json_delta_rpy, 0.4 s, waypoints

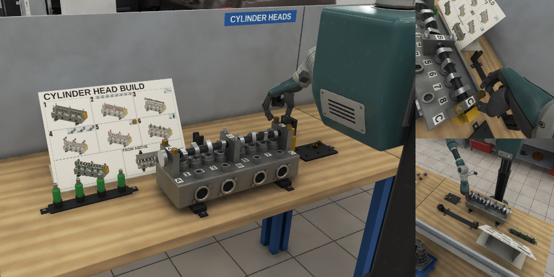R 507 -150 176, 1 1 -100, 83 56 1, 30, tips 15 24 124, 24 69 125, 6 70 125, -10 40 66, -22 39 60. Base. Camera -423 636 640, 79 -45 -42, -48 -87 3

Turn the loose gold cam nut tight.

{"arm": {"position": {"x": -0.3, "y": 0.9, "z": 0.0}, "rotation": {"roll": 0.1, "pitch": 0.1, "yaw": -3.2}, "grip": 0.18, "thumb": {"thumb_x": 0.1, "thumb_y": 6.5, "thumb_z": 0.0}, "index": {"index_x": 0.0, "index_y": -7.2, "index_z": 0.0}, "middle": {"middle_x": 0.8, "middle_y": -7.1, "middle_z": 0.0}, "ring": {"ring_x": -0.1, "ring_y": 0.1, "ring_z": -0.6}, "little": {"little_x": 0.3, "little_y": -0.1, "little_z": 0.0}}, "base": {"forward": 0.1, "left": -0.1, "turn_left": 0.0}}
